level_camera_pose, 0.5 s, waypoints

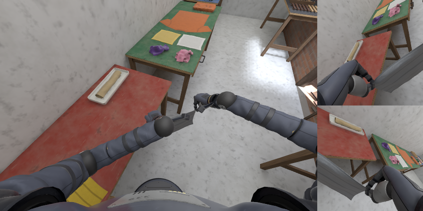R 213 598 406, -1 100 2, -41 -2 91, 0, tips 14 37 124, 18 48 125, 6 45 63, -10 43 56, -22 42 51. L -7 597 305, -1 100 1, 35 1 -94, 0, tips 13 -39 124, 17 -49 125, 7 -45 63, -10 -43 56, -22 -41 51. Base. Head 0 54. Camera 1607, 0 81 58, 100 0 0
R553649351499600502459498591000t500500500i500500500m500500500r500500500l500500500 L498649326499600501535501406000t500500500i500500500m500500500r500500500l500500500 B500500500 E500500

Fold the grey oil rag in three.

R553649351499600502458498591000t506538480i507465477 Lt507464480i508536476m500501501 B477497669 E499500
